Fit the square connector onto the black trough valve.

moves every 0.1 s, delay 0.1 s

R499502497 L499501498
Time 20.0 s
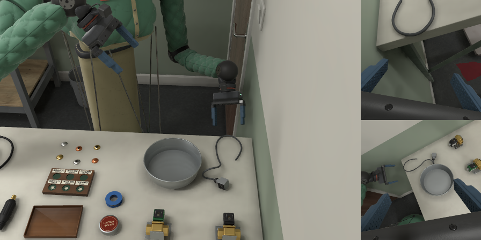C544 R461647464565575487470509405110e322677439 L546753504500568427416539536110e496760647

R501504497500499501500 L499501499
R505509497499498502494 L500502499
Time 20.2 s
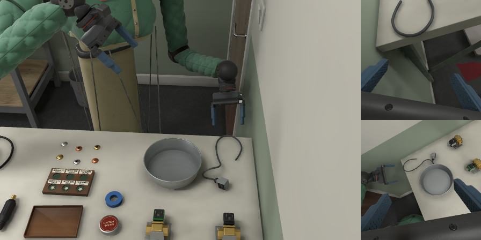C544 R461647463565575487470509405110e322677439 L546753504500568426416540536110e496760647

R512517495497496505500
R519525492495493508489
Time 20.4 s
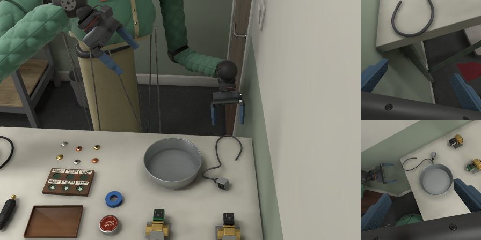C544 R462649463564576487472507404107e323677439 L546753504500568426415540536110e496760647

R525531489493490510500
R529536488492489511495
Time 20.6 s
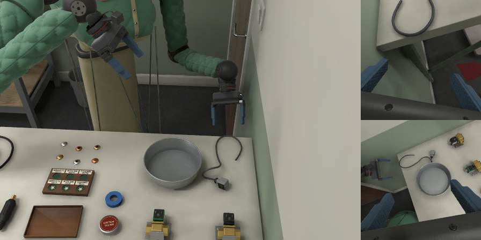C544 R465653462560579487475503403099e328678437 L546753504500568426415540536110e496760647

R530538487492488512500 L499501499
R531540487492488513494
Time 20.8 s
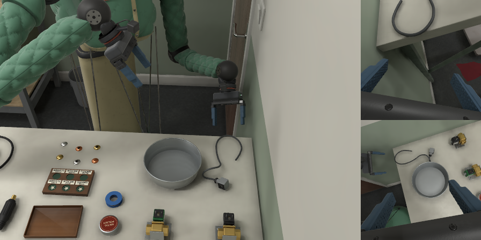C544 R472659460555582487483496402094e334680435 L546753504500568427415539536110e496760647

R530539487491488513500
R531539488491488513495
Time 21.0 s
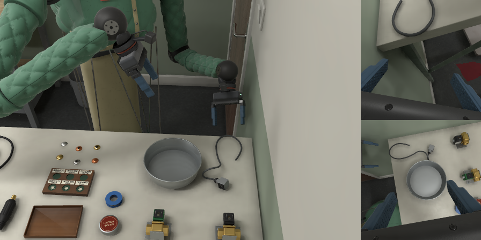C544 R480669457546588486495487401088e342681433 L546753504500568427415539536110e496760647

R531539487491488513500
R532539487491488513494
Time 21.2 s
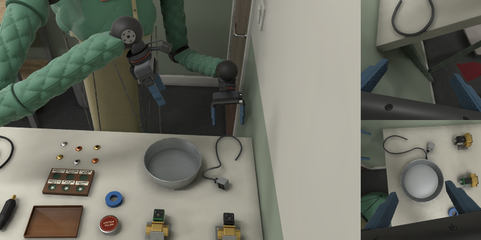C544 R485675455541590485503482402083e349681431 L546753504500568427416539536110e496760647

R531538486491489513500
R531538487492489513495
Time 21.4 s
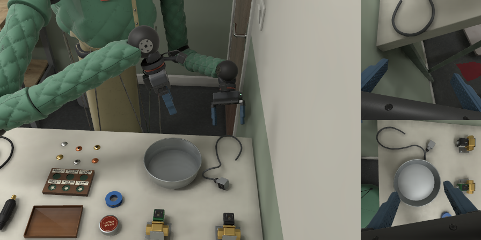C544 R493685452532593481516475404077e358681430 L546753504500568427415539536110e496760647

R531539487491488513500
R530538487491488512494
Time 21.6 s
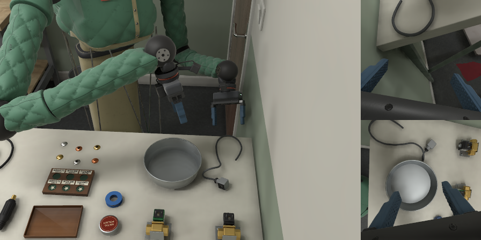C544 R500693450524595478526472408072e366681428 L546753504500568427415539536110e496760647

R530537486492488512500
R531538486492488513495
